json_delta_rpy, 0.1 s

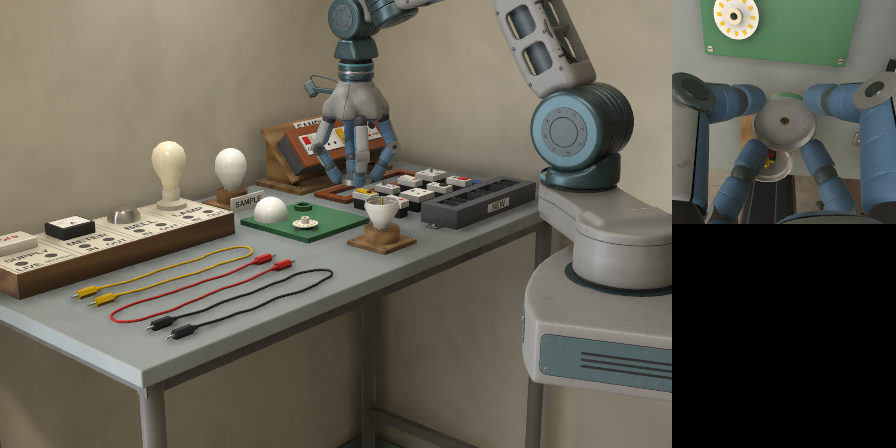R 529 -279 961, 1 0 -100, -88 -47 0, 47, tips 0 -33 157, 33 0 157, 0 34 158, -33 0 157. Camera -6 1264 1368, 33 -90 -29, -94 -34 -1

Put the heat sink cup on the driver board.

{"arm": {"position": {"x": -15.3, "y": 9.2, "z": -0.2}, "grip": 0.20}}
